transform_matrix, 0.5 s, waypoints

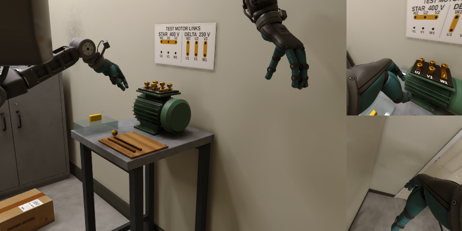R 629 -67 277, 3 3 -100, -7 -100 -3, 96, tips 15 -12 123, 21 106 124, 4 106 125, -13 107 122. L 399 528 179, 48 -30 -83, -54 -84 -1, 23, tips 15 -21 124, 15 -74 126, 6 -43 74, -10 -40 66. Base. Camera 31 -580 370, 46 85 -26, 88 -47 2
right matrix: 0.997 -0.069 0.033 0.629 -0.070 -0.997 0.029 -0.067 0.031 -0.031 -0.999 0.277; gripper: 0.096; thumb: 0.015 -0.012 0.123; index: 0.021 0.106 0.124; middle: 0.004 0.106 0.125; ring: -0.013 0.107 0.122
left matrix: 0.693 -0.538 0.479 0.399 -0.449 -0.843 -0.297 0.528 0.564 -0.009 -0.826 0.179; gripper: 0.023; thumb: 0.015 -0.021 0.124; index: 0.015 -0.074 0.126; middle: 0.006 -0.043 0.074; ring: -0.010 -0.040 0.066
base: 0.000 0.000 0.000

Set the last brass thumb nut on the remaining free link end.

right matrix: 0.997 -0.069 0.034 0.629 -0.070 -0.997 0.028 -0.067 0.032 -0.030 -0.999 0.277
left matrix: 0.379 -0.910 0.170 0.347 -0.839 -0.416 -0.352 0.503 0.390 -0.009 -0.921 0.082; index: 0.015 -0.073 0.126; middle: 0.006 -0.044 0.075
